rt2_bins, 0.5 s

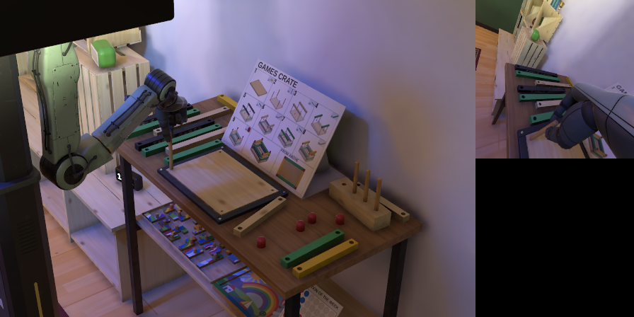R 444 123 145, 3 1 -100, 72 69 3, 4, tips 20 40 149, 21 72 151, 8 54 84, -14 51 75. Base. Camera -605 -1615 1289, 51 68 -52, 80 -60 0

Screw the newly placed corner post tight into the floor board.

0 128 128 127 128 128 128 255 119 136 127 138 121 127 128 128 128 128 128 128 128 128 128
